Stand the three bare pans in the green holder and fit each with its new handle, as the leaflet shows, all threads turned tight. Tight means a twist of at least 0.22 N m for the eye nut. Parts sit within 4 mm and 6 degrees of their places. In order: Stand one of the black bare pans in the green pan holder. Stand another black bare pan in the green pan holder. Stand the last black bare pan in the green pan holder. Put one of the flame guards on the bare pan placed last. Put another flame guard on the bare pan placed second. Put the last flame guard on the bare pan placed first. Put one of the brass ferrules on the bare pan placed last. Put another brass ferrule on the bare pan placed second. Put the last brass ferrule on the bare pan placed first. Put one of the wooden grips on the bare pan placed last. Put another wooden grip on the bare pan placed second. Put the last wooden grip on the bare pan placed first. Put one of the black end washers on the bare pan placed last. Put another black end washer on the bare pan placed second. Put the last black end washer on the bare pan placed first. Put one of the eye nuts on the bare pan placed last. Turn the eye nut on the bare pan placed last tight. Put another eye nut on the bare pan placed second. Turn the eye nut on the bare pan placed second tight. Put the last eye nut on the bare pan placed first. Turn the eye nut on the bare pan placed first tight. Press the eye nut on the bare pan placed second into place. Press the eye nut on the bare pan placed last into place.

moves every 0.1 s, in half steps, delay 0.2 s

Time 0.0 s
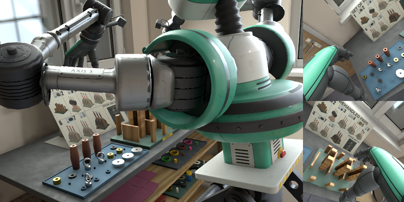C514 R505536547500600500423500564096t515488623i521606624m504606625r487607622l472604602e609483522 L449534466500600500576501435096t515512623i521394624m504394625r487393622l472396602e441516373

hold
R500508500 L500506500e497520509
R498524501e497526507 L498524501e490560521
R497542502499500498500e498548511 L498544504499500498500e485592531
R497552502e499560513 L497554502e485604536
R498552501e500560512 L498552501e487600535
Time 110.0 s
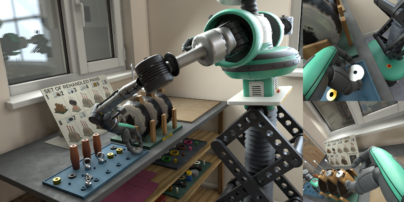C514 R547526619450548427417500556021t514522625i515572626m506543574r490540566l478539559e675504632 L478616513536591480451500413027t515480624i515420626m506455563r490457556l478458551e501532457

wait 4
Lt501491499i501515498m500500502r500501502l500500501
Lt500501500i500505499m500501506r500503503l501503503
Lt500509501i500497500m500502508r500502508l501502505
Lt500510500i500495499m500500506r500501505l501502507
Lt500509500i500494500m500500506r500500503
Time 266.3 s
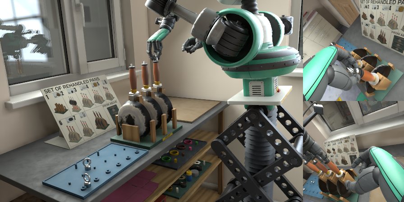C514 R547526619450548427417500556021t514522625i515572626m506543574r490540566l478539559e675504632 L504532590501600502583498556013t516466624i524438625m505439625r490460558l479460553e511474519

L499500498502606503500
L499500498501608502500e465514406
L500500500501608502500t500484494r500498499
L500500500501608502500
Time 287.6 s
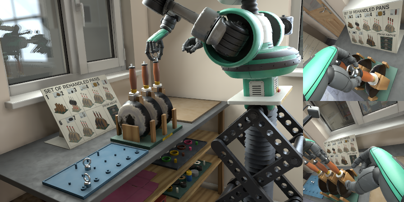C514 R547526619450548427417499556021t514522625i515572626m506543574r490540566l478539559e675504632 L504532590501600503592498540022t516471624i524434625m506435625r490459566l478461559e509473514

Lt500498500i500502500m500502500r500500501l501500500
Lt500497500i500501500m500502500r500501500
Lt501491498i499503499m500505498r500500498l500499498
Lt501483495i499507498m500508497r500500497l500500497
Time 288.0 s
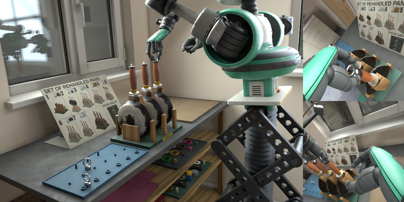C514 R547526619450548427417499556021t514522625i515572626m506543574r490540566l478539559e675504632 L503532590500600503585498553018t515469624i524437625m506436625r490460566l479461559e511473519

Lt501484494i499507498m500508496r500500497
Lt500488496i500505498m500508497r500500497l501500498
Lt500490497i499504499r500500497l501499498
Lr500500497l501499498
Lm499507498r500500497l500500498
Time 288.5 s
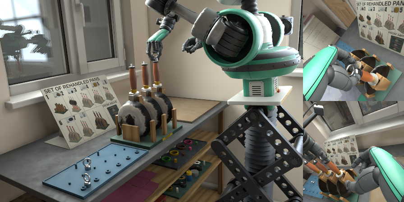C514 R547526619450548427417500556021t514522625i515572626m506543574r490540566l478539559e675504632 L503532590500600503585498552014t516467623i523439624m506437625r490460562l479461556e511473519

hold
L500498500500516500500i500504499r500499498l500500498
L500500500500554500500
L499500498501588502500e472490432
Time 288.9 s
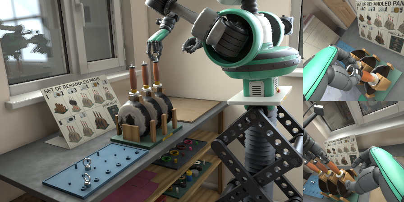C514 R547526619450548427417499556021t514522625i515572626m506543574r490540566l478539559e675504632 L503532590500600503585498552014t516467624i523438625m506438625r490460559l479460553e511473519

L501500497501604502500t499489496i499504499r499499499l500499499
L501500497501606502500t498487496i499505499m500508497
L499500498501606502500t498485495i499506498m500509496e466520408
L500500500501606502500t498484495i499507498r500499499l500499499
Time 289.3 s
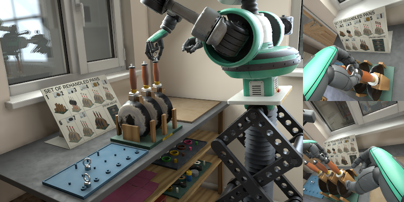C514 R547526619450547427417499556021t514522625i515572626m506543574r490540566l478539559e675504632 L503532590501600502600499501013t517467623i524439625m505438625r490459557l479460552e506472507

L500500500501606502500
L499500498503606501500i499506498r500499499e476548427
L499500498503604501500
L499500498503602501500
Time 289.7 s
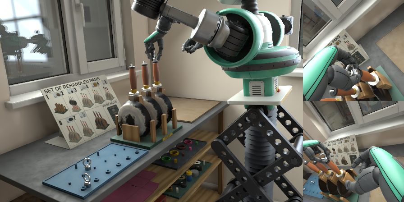C514 R547526619450547427417499556021t514522625i515572626m506543574r490540566l478539559e675504632 L504532590500600501573500431012t517466624i523440625m505438625r490458556l478458551e499479489

L498500501503600501500
L498500501503600501500
L498500501501604502500t497485494e484552530
L498500501501606502500
